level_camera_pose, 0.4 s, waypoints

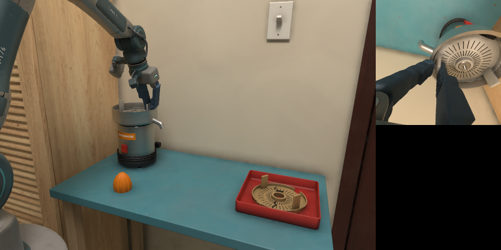R -136 217 980, 17 93 32, -88 -1 47, 10. Camera 439, 0 28 96, 100 0 0
R466554495517593532412499547010

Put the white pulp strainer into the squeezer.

R466551495517593532412500547020
